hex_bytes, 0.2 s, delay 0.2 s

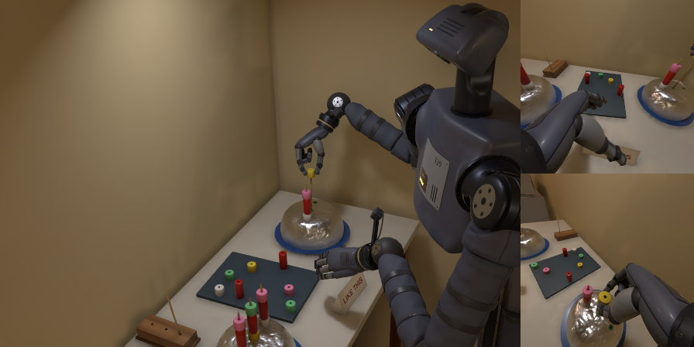R 90 875 1611, 2 91 -41, -100 0 -5, 11, tips 15 26 124, 15 62 125, 6 44 69, -10 41 61, -22 40 56. L 147 981 1287, 7 75 66, 99 0 -11, 96, tips 15 12 123, 21 -106 124, 4 -106 125, -13 -107 122, -28 -104 102. Camera 1907, -3 48 88, 100 7 0

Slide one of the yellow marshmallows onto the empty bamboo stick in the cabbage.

7F5800814800800800FFF800800800800800800800800800800800800800800800800800800800800800000800800800800800800800800800800800800800800800
